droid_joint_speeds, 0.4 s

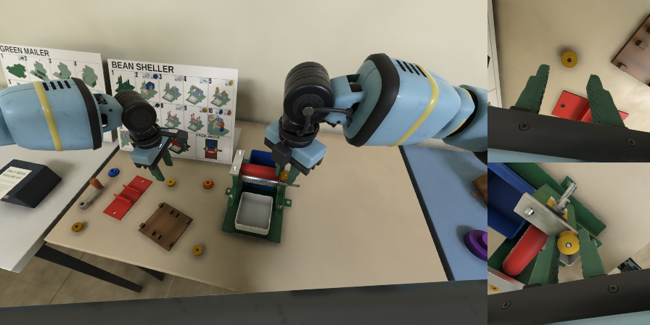R joints 109 33 -86 111 -92 93 130, 441 -114 971, 0 0 -100, -79 -61 0, 23. L joints 118 35 -114 89 95 -69 127, 544 211 877, 1 0 -100, -97 26 -1, 46. Torso joints 441. Base. Head -3 50. Camera 171 -4 1349, 64 -3 -77, -5 -100 0

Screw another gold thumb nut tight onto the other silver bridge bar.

[0.00, 0.00, 0.00, 0.00, 0.00, 0.00, 0.00, 0.69, 0.00, 0.00, 0.00, 0.00, 0.00, 0.00, 0.00, 0.58, 0.000, 0.000, 0.000, 0.000, 0.00, 0.00]
